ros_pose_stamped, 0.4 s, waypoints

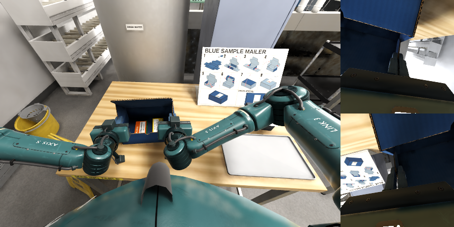R 467 -40 929, 94 -1 -34, 3 100 3, 6. L 466 171 929, 94 1 -35, -2 100 -2, 2. Base. Head -4 47. Camera 109 -6 1334, 68 -5 -73, -7 -100 0
right_pose: {position: {x: 0.4671, y: -0.0400, z: 0.9291}, orientation: {x: 0.019, y: 0.818, z: 0.005, w: 0.575}}
right_gripper: {position: 0.0056}
left_pose: {position: {x: 0.4665, y: 0.1711, z: 0.9290}, orientation: {x: -0.015, y: 0.821, z: -0.003, w: 0.571}}
left_gripper: {position: 0.0021}
base: {forward: 0.0000, left: 0.0000, turn_left: 0.000}
head: {pan: -0.069, tilt: 0.820}

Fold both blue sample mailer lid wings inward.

right_pose: {position: {x: 0.4617, y: -0.0405, z: 0.9305}, orientation: {x: 0.019, y: 0.819, z: 0.006, w: 0.573}}
right_gripper: {position: 0.0241}
left_pose: {position: {x: 0.4663, y: 0.1710, z: 0.9288}, orientation: {x: -0.016, y: 0.824, z: -0.005, w: 0.567}}
left_gripper: {position: 0.0034}
head: {pan: -0.068, tilt: 0.820}
